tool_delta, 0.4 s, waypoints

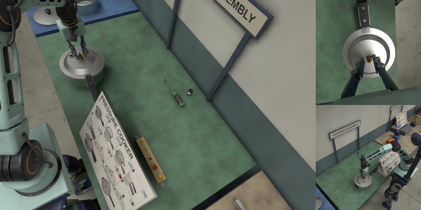R -301 731 686, 0 100 0, -82 -1 -57, 29. Base. Camera 1767, 9 86 50, 99 -10 0

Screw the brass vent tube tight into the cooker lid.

R499502501501501438500 B500500500
